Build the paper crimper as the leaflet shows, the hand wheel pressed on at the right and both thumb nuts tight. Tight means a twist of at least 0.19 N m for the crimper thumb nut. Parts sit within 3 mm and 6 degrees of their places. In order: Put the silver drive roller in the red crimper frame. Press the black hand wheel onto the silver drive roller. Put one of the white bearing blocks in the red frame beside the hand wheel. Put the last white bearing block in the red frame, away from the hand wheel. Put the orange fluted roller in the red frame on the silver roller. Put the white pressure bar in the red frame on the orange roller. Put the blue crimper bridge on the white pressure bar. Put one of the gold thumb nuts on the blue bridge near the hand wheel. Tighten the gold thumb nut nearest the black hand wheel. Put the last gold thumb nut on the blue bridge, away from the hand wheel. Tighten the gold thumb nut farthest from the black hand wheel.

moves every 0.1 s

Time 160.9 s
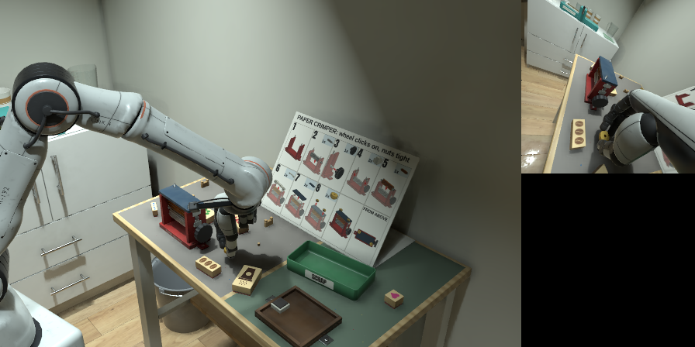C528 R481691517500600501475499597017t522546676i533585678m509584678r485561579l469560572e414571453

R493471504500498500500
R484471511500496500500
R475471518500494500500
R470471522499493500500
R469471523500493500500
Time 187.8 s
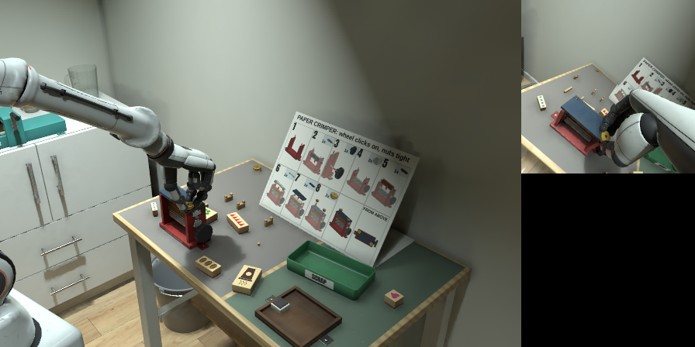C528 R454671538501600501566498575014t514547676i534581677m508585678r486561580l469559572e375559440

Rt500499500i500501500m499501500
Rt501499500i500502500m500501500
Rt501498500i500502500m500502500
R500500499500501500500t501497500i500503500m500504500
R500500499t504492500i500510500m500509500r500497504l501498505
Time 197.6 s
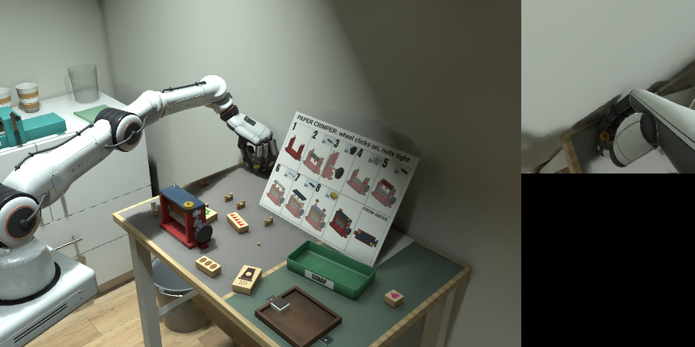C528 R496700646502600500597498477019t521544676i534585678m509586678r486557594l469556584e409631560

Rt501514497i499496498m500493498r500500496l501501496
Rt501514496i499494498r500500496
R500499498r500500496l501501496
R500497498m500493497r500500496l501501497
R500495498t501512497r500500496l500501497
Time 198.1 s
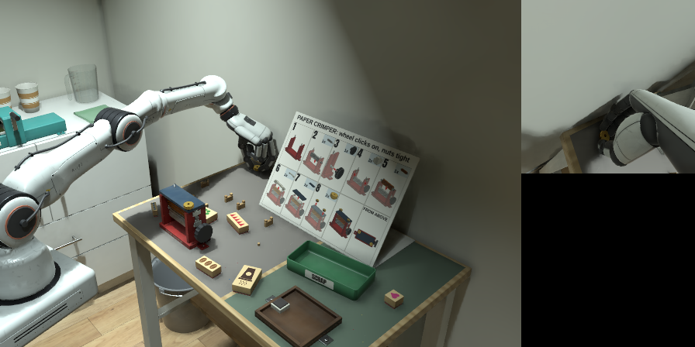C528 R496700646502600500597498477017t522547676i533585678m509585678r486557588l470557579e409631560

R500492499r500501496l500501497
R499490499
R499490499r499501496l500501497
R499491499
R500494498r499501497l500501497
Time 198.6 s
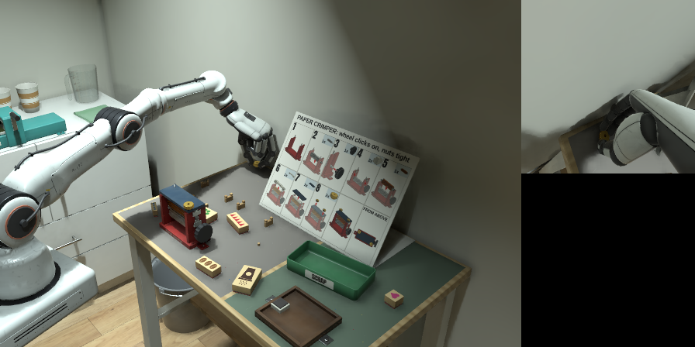C528 R496696646502600500597498477017t522546676i533585678m509584678r486558582l469559575e409630560

hold
Rr500502498
R499499499
hold
R499497498
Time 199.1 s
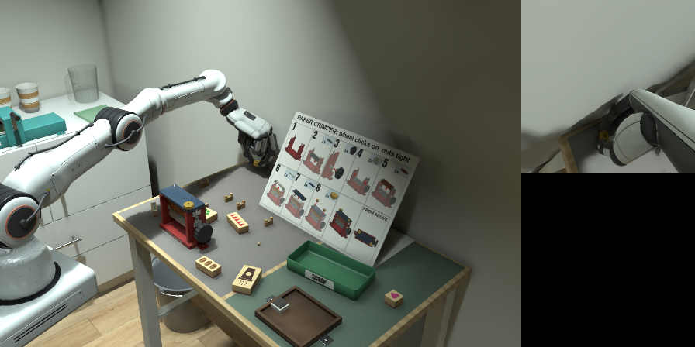C528 R496695646502600500597498477017t522546676i533585678m509584678r486560580l469560572e409630560

R497488495
R495478491
R492472487500497500500
R490474484500493500500
R488481482500490500500
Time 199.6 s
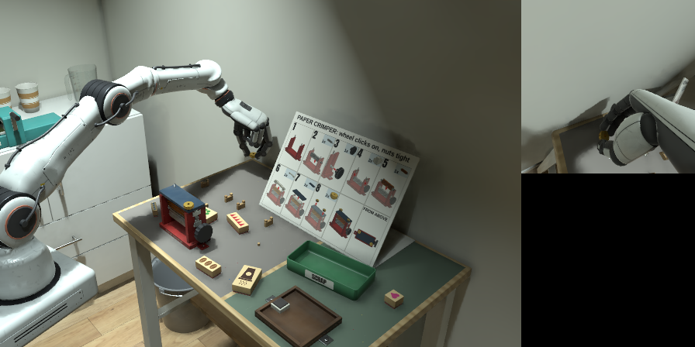C528 R493684641503600500599497484017t522546676i533585678m509584678r486560580l469560572e405610554

R487489481500487500500
R487493480500485500500
R486492478500483500500
R485491477500482500500
R484492476500482501500
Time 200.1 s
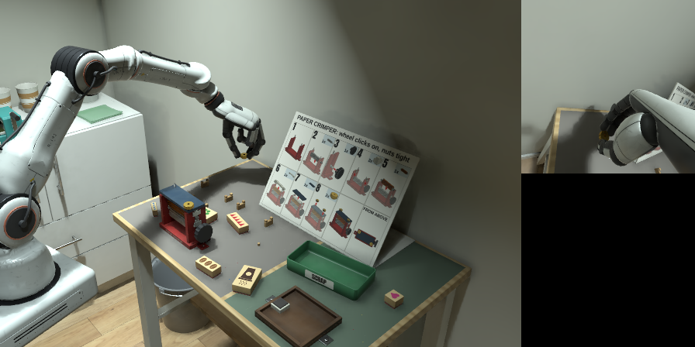C528 R485680630504600500599497516017t522546676i533585678m509584678r486560580l469560572e398586539

R484492477500482501500
R485492477500482500500t500512497i499495499m499493497r500501499
R485491478500483500500
R485492477500482501500
R485492477500482502500
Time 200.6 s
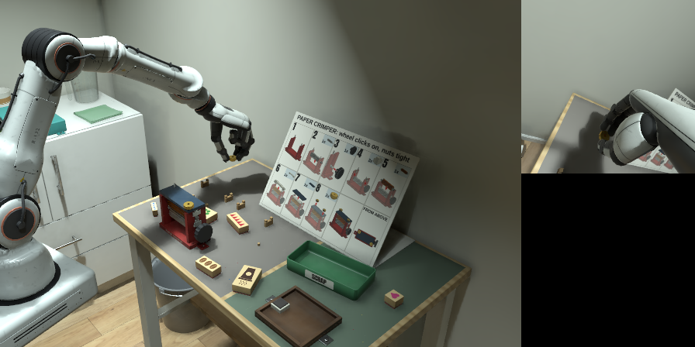C528 R477677618504600501587496549017t522547677i533585678m509584678r486561579l469560572e392572523

R485492477500482501500
R488493480500484501500
R491494485500488501500
R492495488500490501500
R492496489500491501500
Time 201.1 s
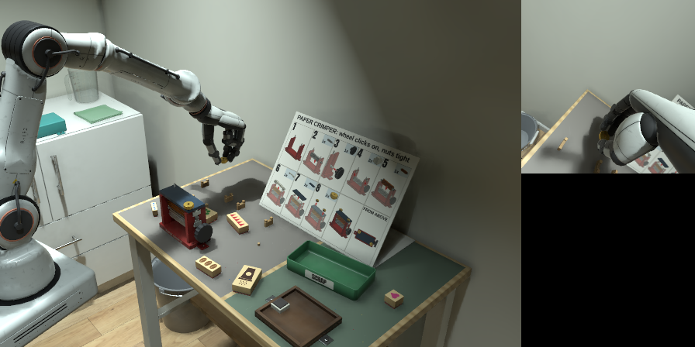C528 R471674609504600502572496569017t521547677i533585678m509584678r486561579l469560572e387566512

R493495488500491501500
R493496488500491501500
R493495488500491501500
R492496489500491501500
R492495489500491501500
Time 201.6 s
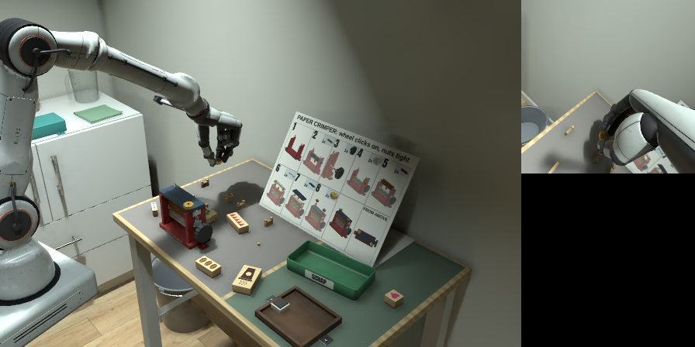C528 R467672603503600502559497580017t521547677i533585678m509584678r486561579l469560572e385564506

R492495488500491501500
R493495488500491501500
R493495489500491501500
R490496486500489500500t499512497
R487493481500485500500
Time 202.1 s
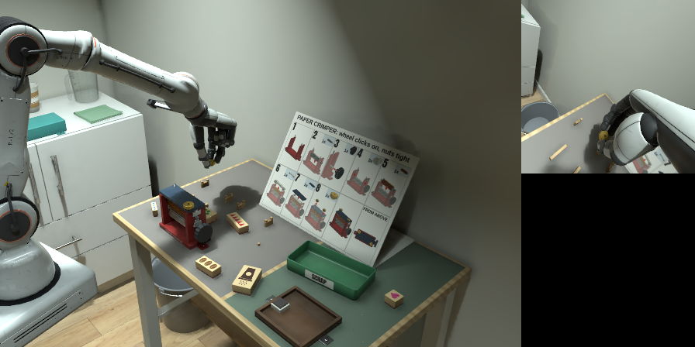C528 R463670597503600502543497590017t521547677i533585678m509584678r486561579l469560572e382562501

R485492477500482501500
R485492477500481501500
R485493478499481501500
R485492478499482501500
R485492478499482501500
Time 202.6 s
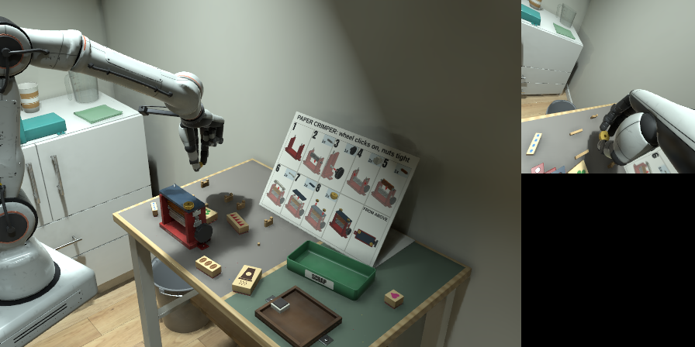C528 R455666586503600503513497599017t520546677i533585678m509584678r486561579l469560572e378560495

R485492477500481501500
R485493477499481501500
R485493477499482502500
R485493477498482502500
R485494477498481501500
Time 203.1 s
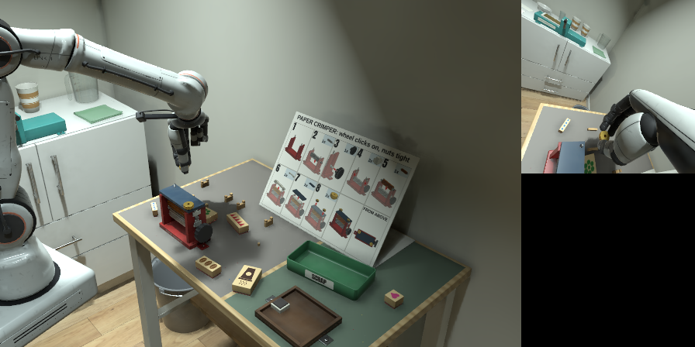C528 R446662573502600504475497597017t520546677i533585678m509584678r486561579l469560572e376560492

R486495479498482501500
R487497480498484502500
R490504485498488502500
R495512491498494501500
R498514496498498501500
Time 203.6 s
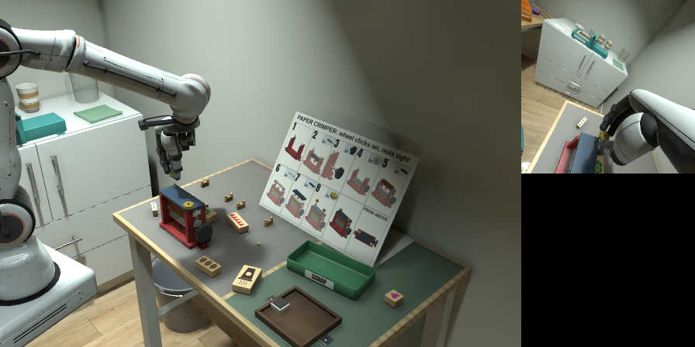C528 R441664566501600503455498589017t520546677i533585678m509584678r486561579l469560572e376560491

R499510498
R500505499499500501500
hold
hold
R499500499t501512497m500492497
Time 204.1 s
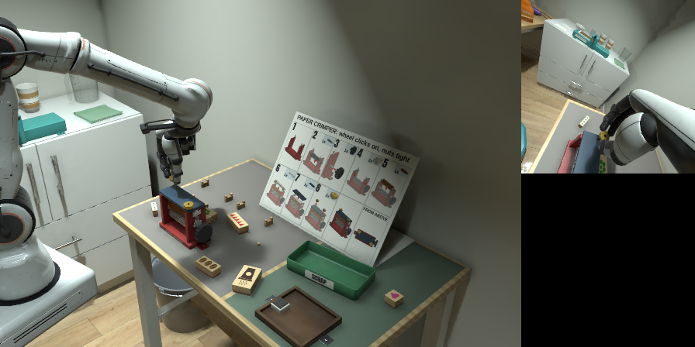C528 R441666565500600502455498589017t520546677i533585678m509584678r486561579l469560572e378560492

R499504499t502514496i499494498m500491496
R499507500500499499500
R499508500
R499507500500501500500
R500504499500509500500
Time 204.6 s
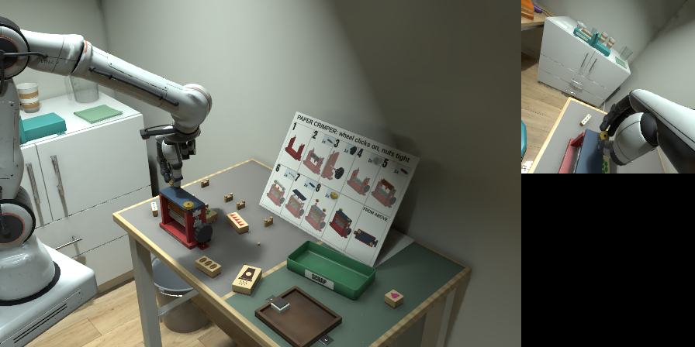C528 R441670566501600502456499590016t521546677i533584678m509584677r486561579l469560572e379560493

R499501499500516500500
R499500499500519499500
R499500499500520499500
R499500499500520499500
R499500499501519499500
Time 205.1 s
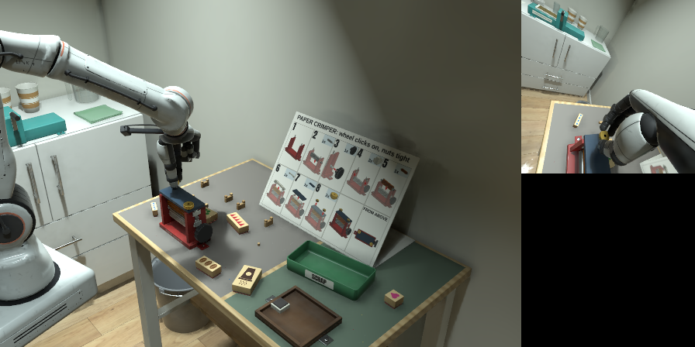C528 R441670566502600501490499600016t521547677i534585678m509584677r486561579l469560572e370559488

R499500499501519499500
R499500499500520500500
R499500499500520500500
R499500499500520499500
R499500499500519499500
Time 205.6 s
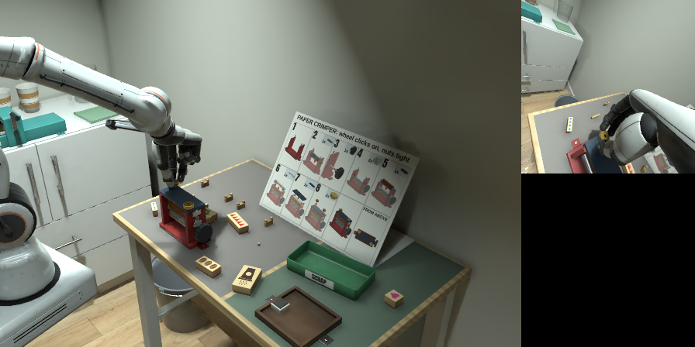C528 R441669566502600501527499596016t521547677i534585678m509584678r486561579l469560572e360559482

R499500500500518499500
R499500500500511499500
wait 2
Rt501510497i499496498m499493497
Rt500504499i500499499m500498499
Rt500499500i500501500m500501500
Rt500499500i500501500
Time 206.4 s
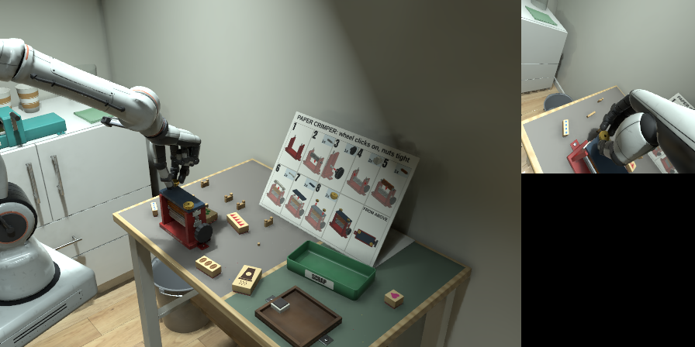C528 R441669566503600501540498592019t521545677i534586678m509585678r486561579l469560572e356559479

Rt500498500i500502500m500502500
Rt500498500i500502500m500502500
Rt500495500i500506500m500506500r500499502l500499502
Rt501497500i500505500m500506500r500496504
Rm500504500r500499507l501497507
Rr500499505l501498504
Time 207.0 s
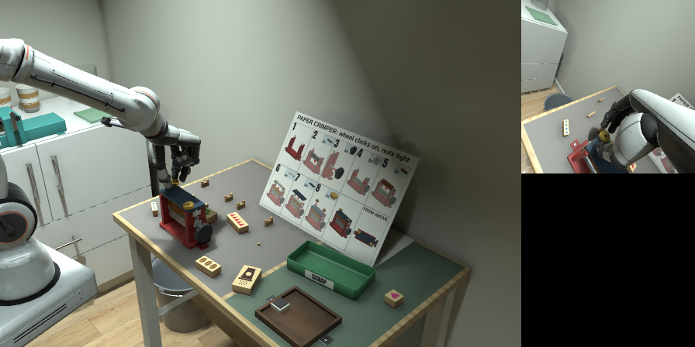C528 R441670566503600501540498592030t521541677i534592678m509592678r486558583l469558575e356559479

Rr500499509l501498507
R501499502500500501500r500499507l501499506
R501499505499500502500r500500506
R496500511499498501500
R492500518500497500500l500500501
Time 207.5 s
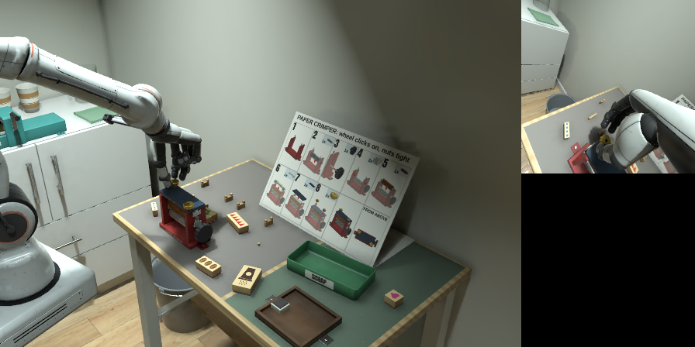C528 R440670569501600500538500593034t520537677i534592678m509592678r486557593l470556584e358559480

R495500522500496500500
R504499522500496500500t501506499
R515499516501496500500
R521499508501496500500t497507498
R522499495501496499500t493506498
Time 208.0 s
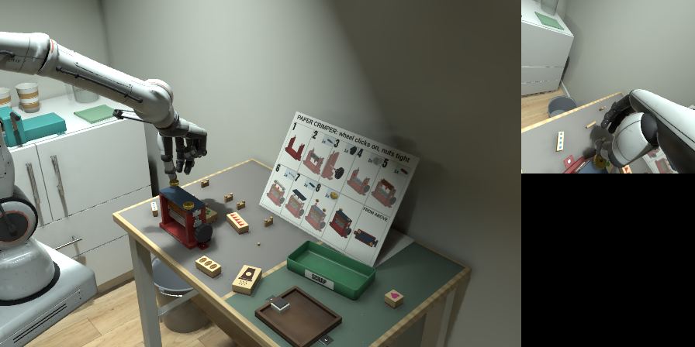C528 R444670577500600499531501595027t525544676i534592678m509592678r486557594l470556584e366559486

R517499484501495499500t491501499
R506500478501495500500t495498500
R496500478500496500500t496493502
R485500484500496500500t500493502
R479500492500496500500t503493502
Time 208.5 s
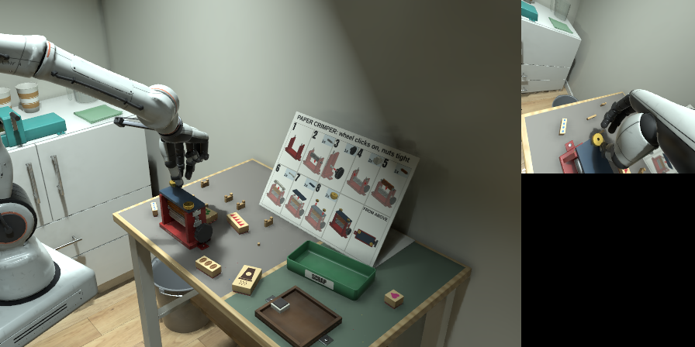C528 R444669568501600501524499597028t514542676i534592678m509592678r486557594l470556584e364559485

R477500502499496500500t506494502
R480501512499496500500t508498501
R490500519500496501500t507502500
R500500522500496501500t505505499
R511500519500496500500t502506499
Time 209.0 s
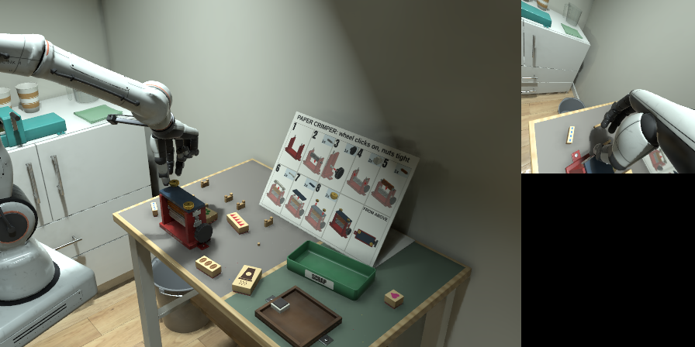C528 R438670575501600499516501599035t526536677i534592678m509592678r486557594l470556584e364559485

R519499512501496500500t499507499
R522499500501496500500t495506499
R520499488501496500500t491502500
R510500480500496500500t492498500
R500500477500496499500t493492502
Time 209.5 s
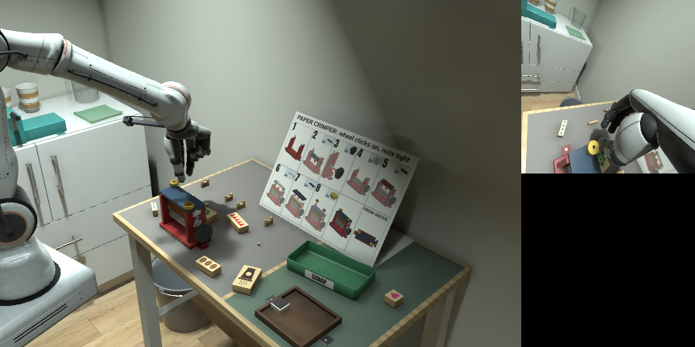C528 R446670572501600500509500600020t519551674i534592678m509592678r486557594l470556584e371559489

R489500480500496500500t497489502
R481500486500496500500t500488503
R477501497499496500500t504490502
R478501508499496501500t507495501
R487500517499496501500t506500500
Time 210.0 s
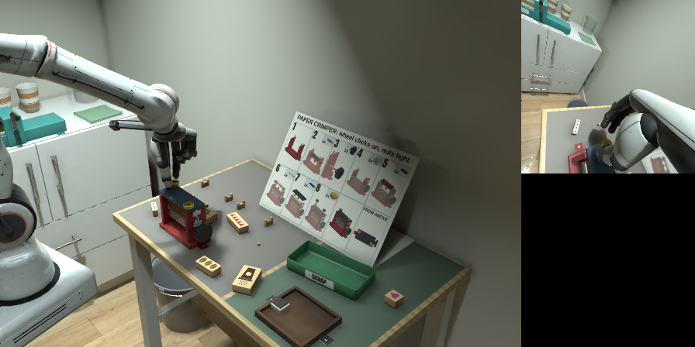C528 R437670570501600500501500600037t520534678i534592678m509592678r486557594l470556584e365559485

R496500521500496501500t505504500
R507500520500496500500t502506499
R517500515501496500500t499507499
R522499504501495500500t495507499
R523499492501495499500t490505499
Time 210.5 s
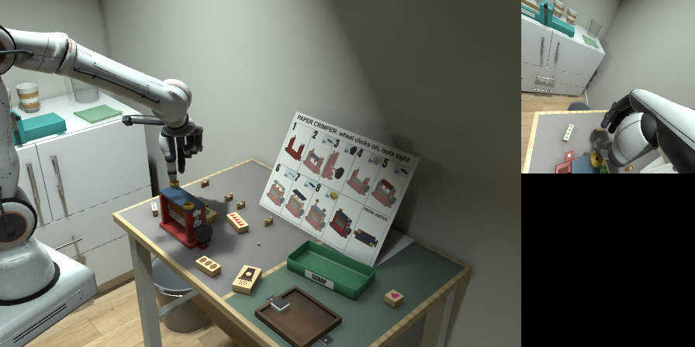C528 R442670577501600500493500600025t527546676i534592678m509592678r486557594l470556584e373559491

R515499481501496499500t490499500
R505500476500496500500t492493501
R493500478500496500500t496490502
R483501484499496500500t500489502
R478501494499496500500t504492502
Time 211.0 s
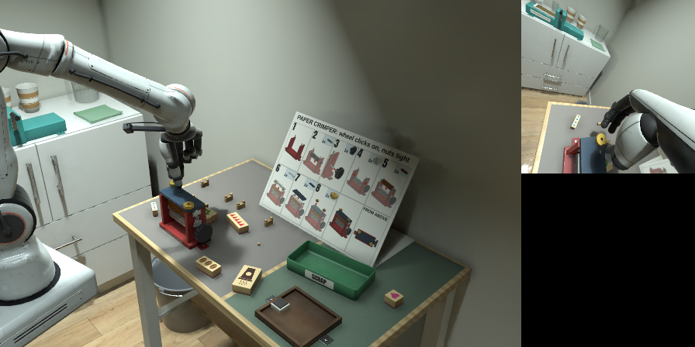C528 R442670568501600501487500599031t514540676i534592678m509592678r486557594l470556584e371559489

R478501504499495500500t506496501
R483501514499495501500t507501500
R491500520500496501500t506505500
R503500521500496501500t504509499
R513500519501496500500t500511499
